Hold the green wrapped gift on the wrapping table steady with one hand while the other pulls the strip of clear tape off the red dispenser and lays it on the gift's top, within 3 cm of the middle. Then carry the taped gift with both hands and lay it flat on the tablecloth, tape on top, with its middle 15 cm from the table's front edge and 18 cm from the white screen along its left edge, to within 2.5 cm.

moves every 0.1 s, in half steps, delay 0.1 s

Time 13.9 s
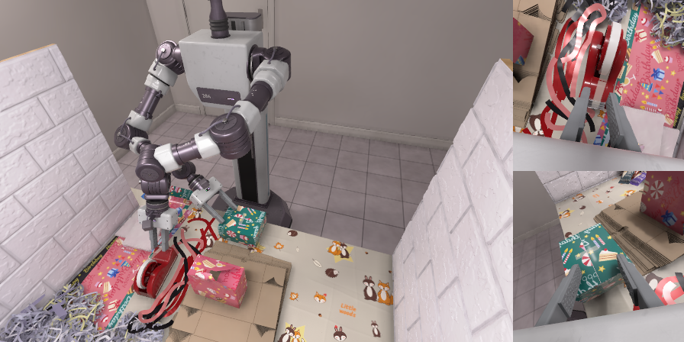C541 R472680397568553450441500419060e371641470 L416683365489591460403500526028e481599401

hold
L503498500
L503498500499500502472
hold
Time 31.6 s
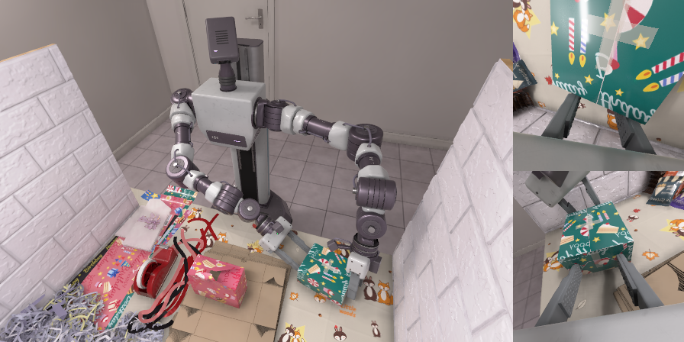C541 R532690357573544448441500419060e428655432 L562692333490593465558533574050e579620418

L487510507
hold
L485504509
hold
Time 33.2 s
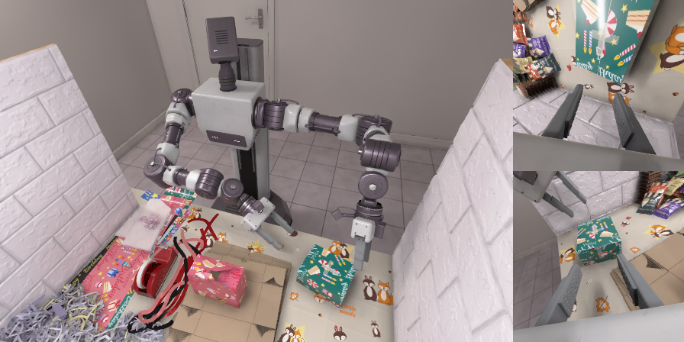C541 R518675368573542446441500420061e409653432 L566671344488584448557549566050e592621433

R475472519 L499474540483500512500
R485486509 L498484522
hold
R499498502 L499500502
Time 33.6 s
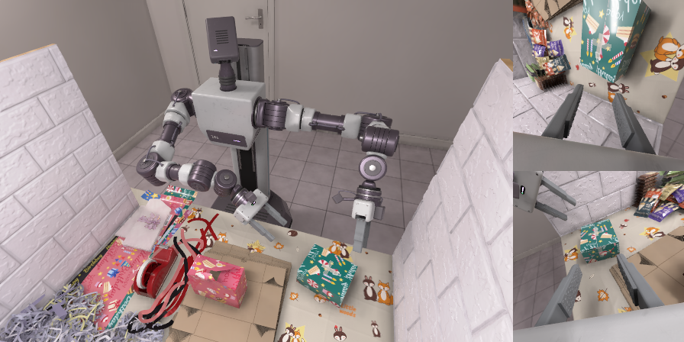C541 R513670371573543446441500419061e403650432 L566667351482578439554559560050e599628447

hold
hold
hold
R499498504 L500496503499500502500
hold
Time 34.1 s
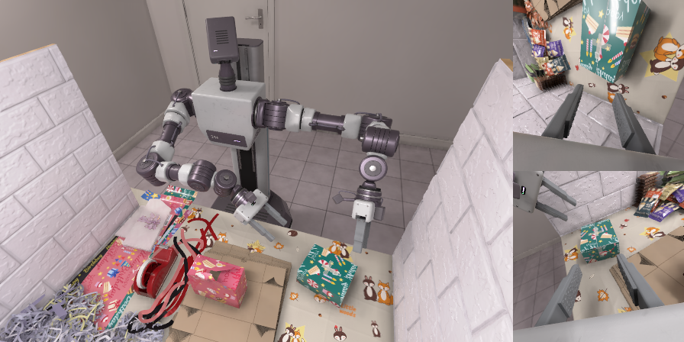C541 R513670371573543447441500419061e403650432 L566667351482578440554559560050e599628447

hold
R500498503
hold
hold
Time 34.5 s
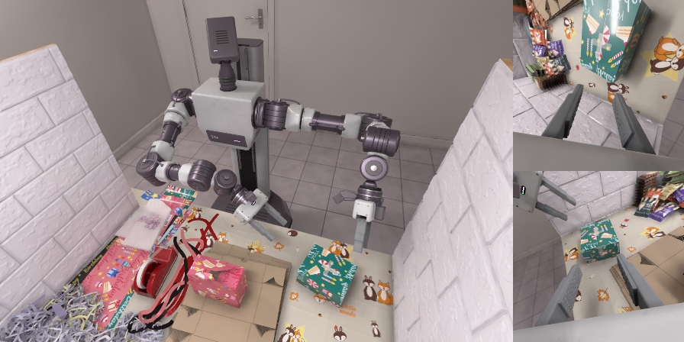C541 R513670371573543447441500419061e403650432 L566667351481577439553560560050e599628447

hold
hold
hold
hold
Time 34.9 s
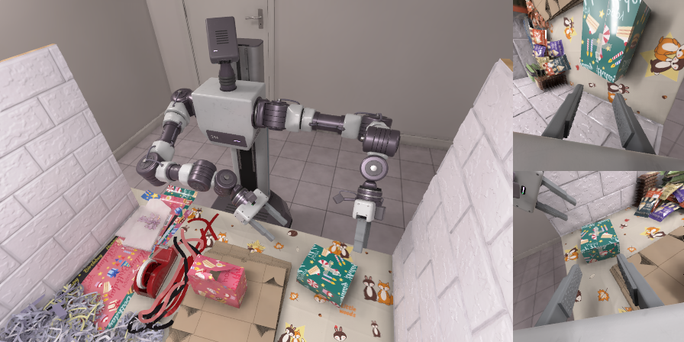C541 R514670371573543447441500419061e403650432 L566667351481577439553560560050e599628447

hold
hold
hold
hold
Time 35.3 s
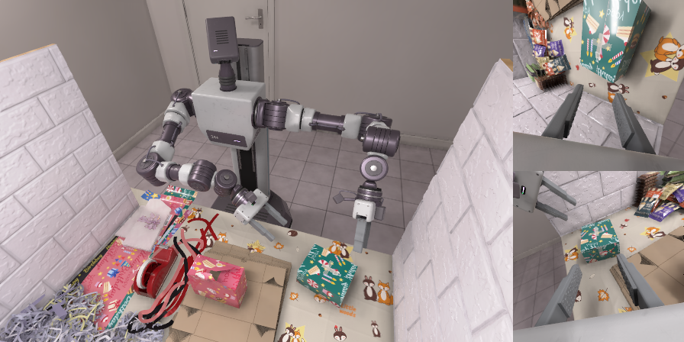C541 R514670371573543447441500419061e403650432 L566667351481577439553560560050e599628447

done
